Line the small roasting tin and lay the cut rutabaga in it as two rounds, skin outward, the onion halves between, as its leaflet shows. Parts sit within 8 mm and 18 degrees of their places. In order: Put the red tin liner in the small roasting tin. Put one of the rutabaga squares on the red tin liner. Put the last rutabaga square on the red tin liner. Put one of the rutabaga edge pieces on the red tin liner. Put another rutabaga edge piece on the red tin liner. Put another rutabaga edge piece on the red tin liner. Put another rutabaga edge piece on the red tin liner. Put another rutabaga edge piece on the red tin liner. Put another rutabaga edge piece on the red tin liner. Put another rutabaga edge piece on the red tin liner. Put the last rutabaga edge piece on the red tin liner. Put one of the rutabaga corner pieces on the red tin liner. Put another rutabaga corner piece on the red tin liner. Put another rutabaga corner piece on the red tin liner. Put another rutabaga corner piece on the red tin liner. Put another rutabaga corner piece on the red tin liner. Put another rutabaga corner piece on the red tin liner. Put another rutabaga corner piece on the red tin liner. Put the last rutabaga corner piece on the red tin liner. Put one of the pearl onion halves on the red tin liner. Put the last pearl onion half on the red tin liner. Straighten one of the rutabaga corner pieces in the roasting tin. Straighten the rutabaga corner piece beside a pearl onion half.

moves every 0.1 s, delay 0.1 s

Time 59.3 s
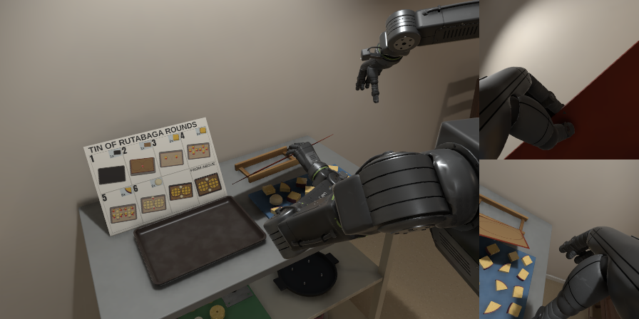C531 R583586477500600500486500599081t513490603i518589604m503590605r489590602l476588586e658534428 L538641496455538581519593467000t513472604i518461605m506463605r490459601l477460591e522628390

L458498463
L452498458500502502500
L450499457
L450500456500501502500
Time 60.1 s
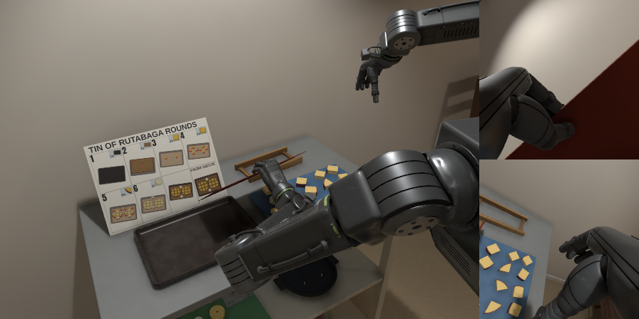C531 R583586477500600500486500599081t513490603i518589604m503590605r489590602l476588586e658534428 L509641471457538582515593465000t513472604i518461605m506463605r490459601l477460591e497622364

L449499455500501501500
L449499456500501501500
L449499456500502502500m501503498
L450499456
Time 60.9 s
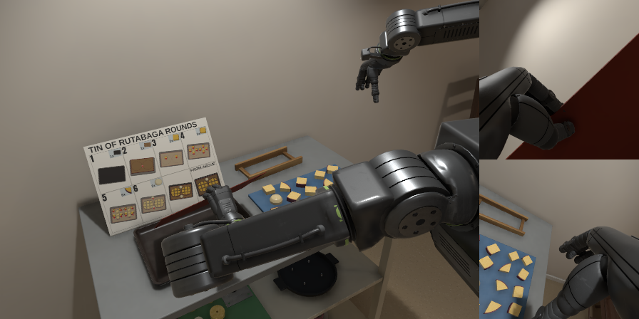C531 R583586477500600500486500599081t513490603i518589604m503590605r489590602l476588586e658534428 L476641443459538583512593464000t513471603i517460604m504462605r490459601l477460591e480597344

L490499490m501503498
hold
hold
hold
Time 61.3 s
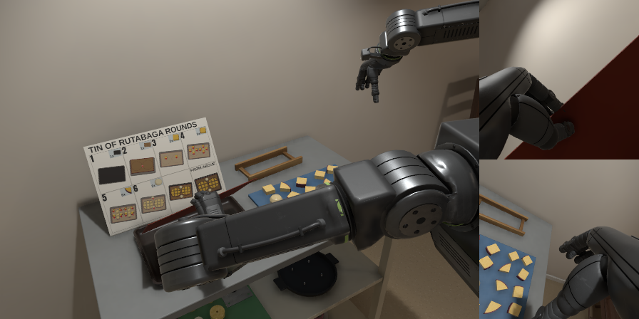C531 R583586477500600500486500599081t513490603i518589604m503590605r489590602l476588586e658534428 L471641439459538583511593464000t513471603i517460604m502462605r490459601l477460591e479593342

L496506505500501501500
L491513512499502501500
L487519518499503501500
L486523520499503501500t500489497m502504498
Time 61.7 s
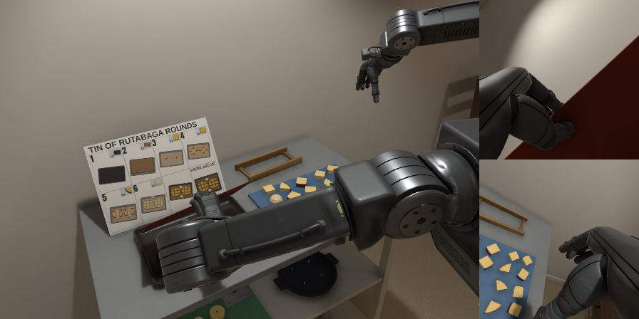C531 R583586477500600500486500599081t513490603i518589604m503590605r489590602l476588586e658534428 L469643440459537583510593463000t513471603i517460604m502462605r490459601l477460591e480595343

L487524519499503501500
L489524515
L495523508500502501500m500507496
L500523499500501501500
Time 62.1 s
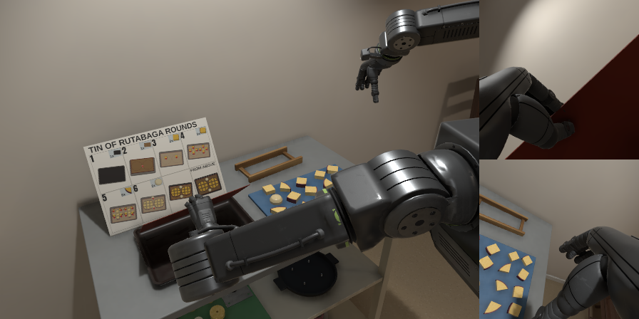C531 R583586477500600500486500599081t513490603i518589604m503590605r489590602l476588586e658534428 L465651447462538584508592462000t513471604i517460605m505462605r490459601l477460591e483604347

L506524490
L509525485499500500500
L510526482497500499500e504508500
L510527483495500497500
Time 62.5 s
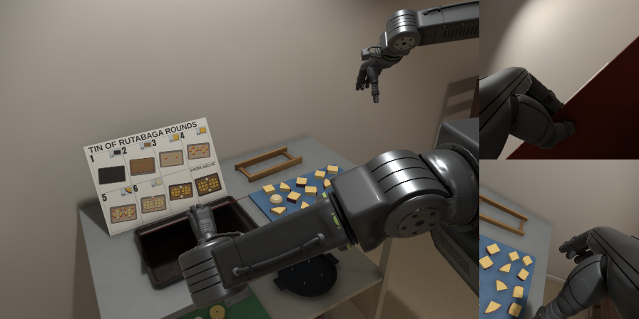C531 R583586477500600500486500599081t513490603i518589604m503590605r489590602l476588586e658534428 L465659445463538585507592462000t513471604i517460604m505462605r490459601l477460591e486610348

L509528485492500496500
L507527487489499494500
L506525489487500493500
L505523491486500493500
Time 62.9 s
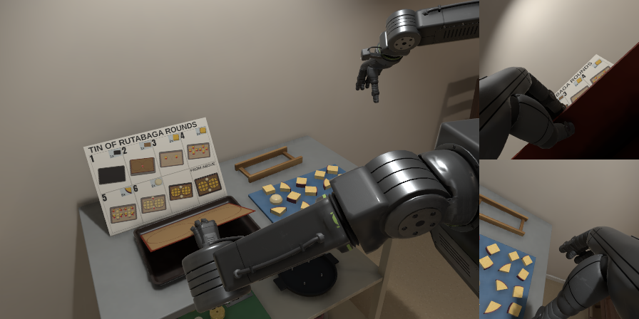C531 R583586477500600500486500599081t513490603i518589604m503590605r489590602l476588586e658534428 L468669440464546581511589455000t513471604i517461604m505463605r490459601l477460591e487611348

L505520493486500493500
L504518494486500493500
L503516495487500493500
L503514496488500494500t500486495i500504498
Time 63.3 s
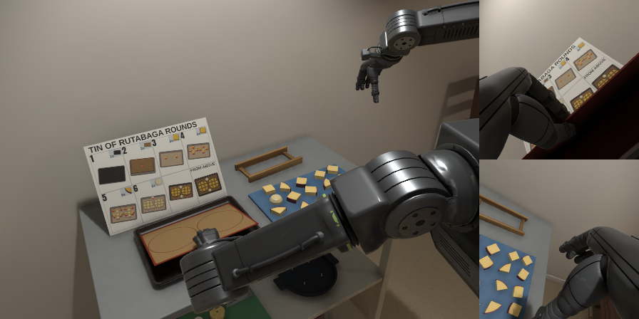C531 R583586477500600500486500599081t513490603i518589604m503590605r489590602l476588586e658534428 L469676438468559574517581443000t513473604i517462604m505462605r490459601l477460591e486610346

L502510497491500495500
hold
hold
hold
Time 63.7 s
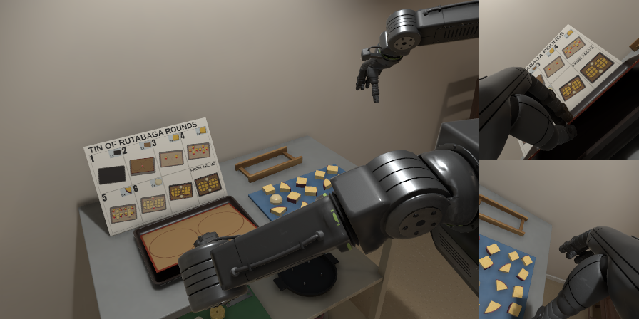C531 R583586477500600500486500599081t513490603i518589604m503590605r489590602l476588586e658534428 L470681437472569567522572435002t514475604i518460604m505460606r490459601l477460591e485609346

Li499504499
L501499500
L501500500497500498500t499491498i500502499m499506497
L502502501494499496500t500501500i500500499m500501500
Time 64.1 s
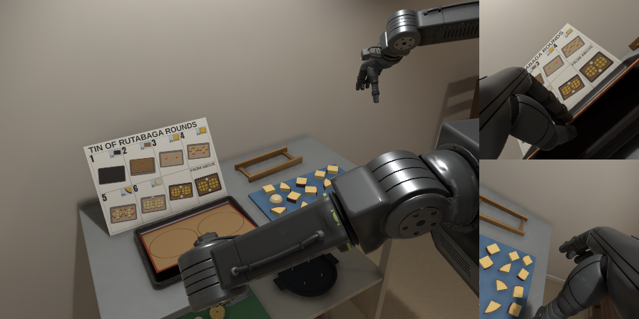C531 R583586477500600500486500599081t513490603i518589604m503590605r489590602l476588586e658534428 L470681437472569566522572434003t514475604i517460605m505459606r490459601l477460591e485609346

L502503502488498493500i501496501m500499500r500499500l500499500
L502503502483497490500t500500499m501498500r500498500l500498500
L502502501480497489500t500499499i501495500m501496500r500497500l500497500
L503501499479499490500t500499499i501494501m501497500r500496500l499496500
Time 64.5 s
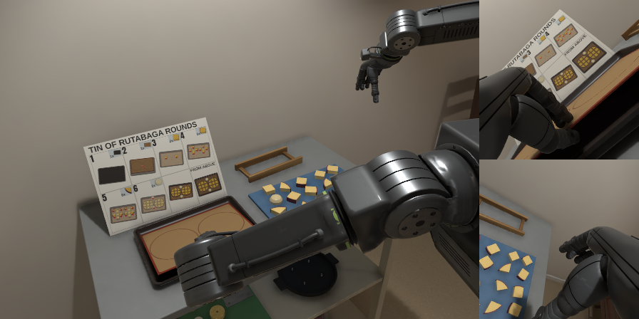C531 R583586477500600500486500599081t513490603i518589604m503590605r489590602l476588586e658534428 L470683437476579556529561426010t514482605i518460605m505458606r490458601l477459591e484607346

L504499496481500492500t500503499i501485500m501486500r500488501l499488500
L506496492485501493500t499504499i500481499m500486499r500489500l499485501
L507490489488500495500i499486500m497484499r500492500l500486500
L508483487488500495500t498503500i499494500m498493500r499492500
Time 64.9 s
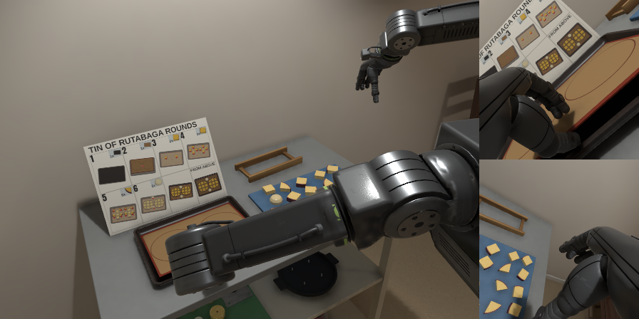C531 R583586477500600500486500599081t513490603i518589604m503590605r489590602l476588586e658534428 L471683435484591539535542416027t513484604i519444605m506444605r490447602l476446592e481600347

L506476489485500494500m498499500l501495500
L504468494481500492500t500498500
L502466497480500492500t500496500
L502468499482500492500t501494500
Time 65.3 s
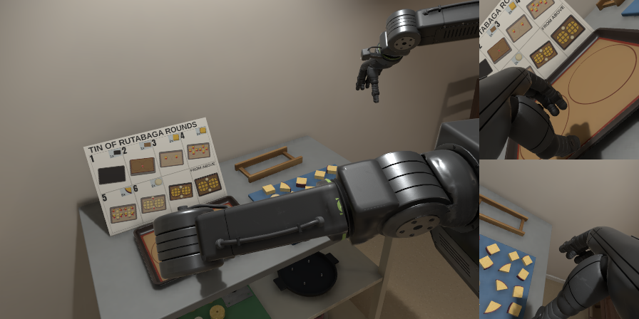C531 R583586477500600500486500599081t513490603i518589604m503590605r489590602l476588586e658534428 L473676432490597522538524411032t512486604i518441605m504441605r489441602l477439592e478590346

L503475499487501494500t500495500
L502485499492501496500
hold
hold
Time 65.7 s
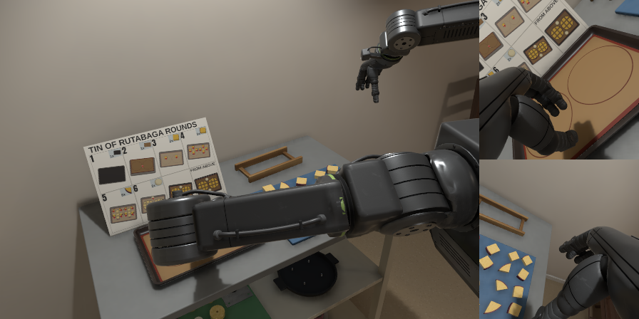C531 R583586477500600500486500599081t513490603i518589604m503590605r489590602l476588586e658534428 L474668431497600508538509408027t513480604i518441605m504441605r489441602l477439592e477583345

L501499499
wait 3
L502499499
hold
hold
L502499499 B503501497
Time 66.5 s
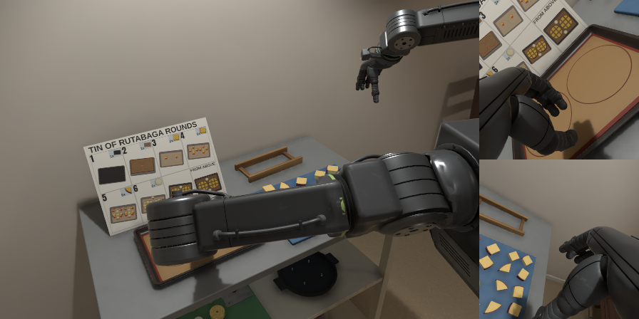C531 R583586477500600500486500599081t513490603i518589604m503590605r489590602l476588586e658534428 L474668431497600507538508408026t512480604i518441605m504441605r489441602l477439592e477583345

B511502487
B522504473
B533506460
B542507449
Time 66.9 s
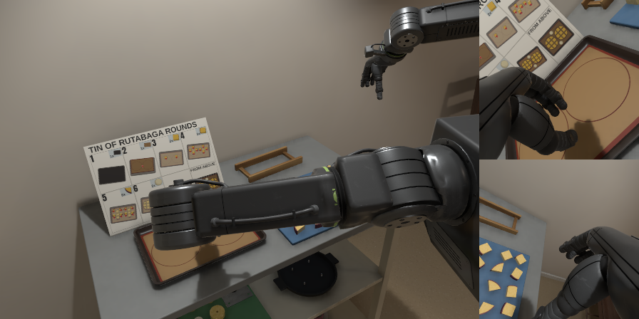C531 R588585482500600500491500600081t513490603i518589604m503590605r489590602l476588586e660534430 L477668443497600508533508406026t512480604i518441605m504441605r489441602l477439592e476583354

B549508442
B551508439
L502498499 B550508440
B546507445
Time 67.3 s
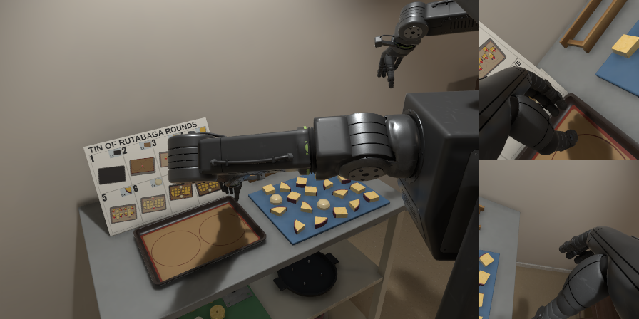C531 R607587505500600499508500600081t513490603i518589604m503590605r489590602l476588586e669534439 L491669485499600507517507402026t512480604i518441605m504441605r489441602l477439592e475583394

B539506453
B529505465
B517503479
hold
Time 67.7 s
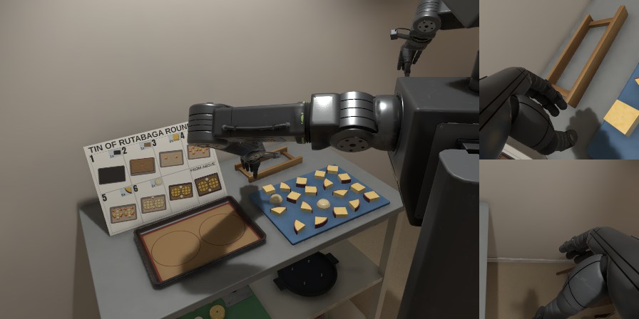C531 R623586518500600500519500598081t513490603i518589604m503590605r489590602l476588586e679534445 L505668511499600507506507400026t512480604i518441605m504441605r489441602l477439592e480583427

hold
hold
hold
hold
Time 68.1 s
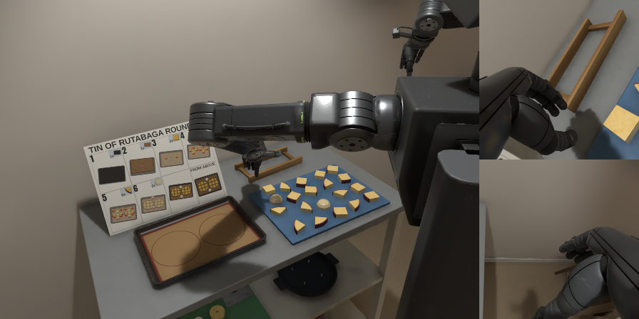C531 R624585517500600500521500598081t513490603i518589604m503590605r489590602l476588586e679534446 L507668512500600508504508400026t512480604i518441605m504441605r489441602l477439592e480582430

hold
Lt500502501i500497501m500499500
Lt500510502i500488502m500493501r501508496l500503499
Lt500521501i501479501m500482502r501519484l503516493
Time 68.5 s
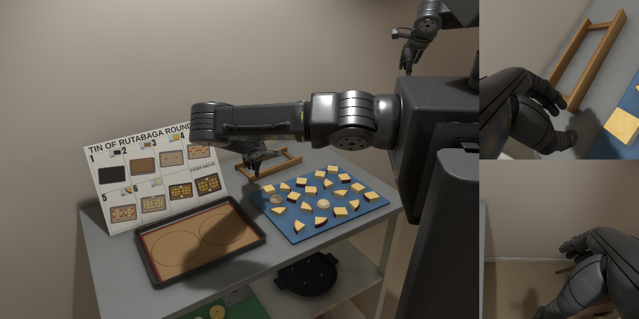C531 R625586519500600500521500598081t513490603i518589604m503590605r489590602l476588586e679534446 L507668513500600508504508400028t512481604i518440606m504441605r489441602l477439592e481583431

R501498497 Lt500526499i502477500m501474501r502525467l505526479
Lt500521497i502481497m502476499r502518462l505523466
Lr501507471l502513468
Ll500503479
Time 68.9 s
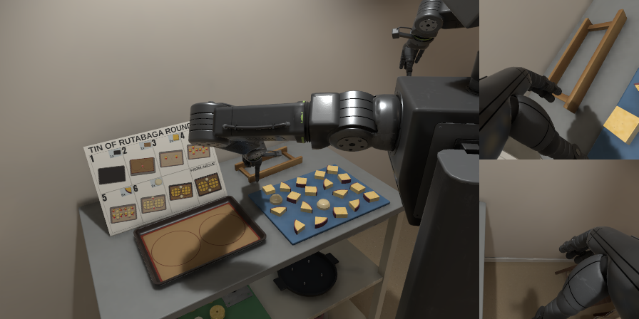C531 R625586518500600500521500598081t513490603i518589604m503590605r489590602l476588586e679534446 L507668512500600508504508400077t512506605i520416606m505416607r491466571l482465572e481583430

Lr500499496
Lr500499498l500499497
hold
Ll500500499
